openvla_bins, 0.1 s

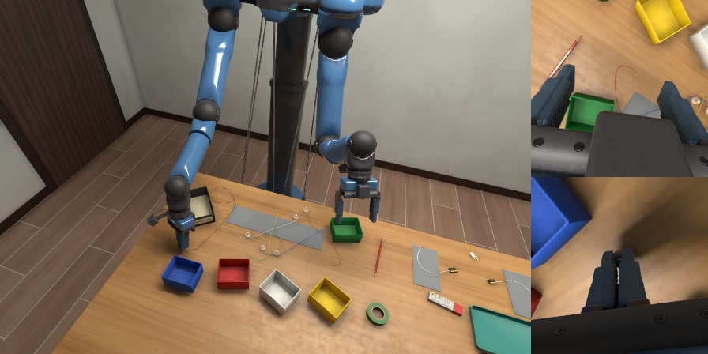R -283 231 1016, -4 89 46, -70 -36 62, 8. L 269 122 879, 2 96 29, -100 4 -7, 94. Camera 909, 3 -72 -69

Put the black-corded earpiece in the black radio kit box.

129 122 124 122 136 124 13 128 128 127 128 128 128 255
